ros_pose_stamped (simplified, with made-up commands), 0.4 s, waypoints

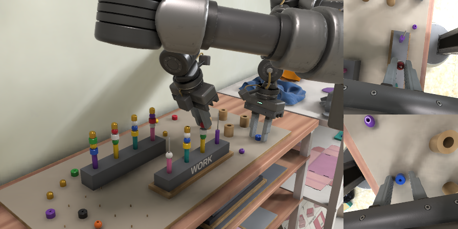R 381 -29 27, 3 14 -99, 98 -18 0, 33. L 421 208 141, -5 -42 -91, -100 10 0, 15. Base. Camera -70 906 521, 60 -70 -39, -76 -65 0
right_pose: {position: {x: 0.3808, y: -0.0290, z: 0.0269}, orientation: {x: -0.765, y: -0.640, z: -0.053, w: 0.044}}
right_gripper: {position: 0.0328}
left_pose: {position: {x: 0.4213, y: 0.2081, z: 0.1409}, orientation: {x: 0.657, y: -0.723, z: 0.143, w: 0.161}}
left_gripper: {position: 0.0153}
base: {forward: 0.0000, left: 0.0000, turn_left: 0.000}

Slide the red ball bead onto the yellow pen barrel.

right_pose: {position: {x: 0.3808, y: -0.0290, z: 0.0271}, orientation: {x: -0.765, y: -0.640, z: -0.053, w: 0.048}}
right_gripper: {position: 0.0148}
left_pose: {position: {x: 0.4206, y: 0.2082, z: 0.1386}, orientation: {x: 0.656, y: -0.723, z: 0.143, w: 0.161}}
left_gripper: {position: 0.0253}
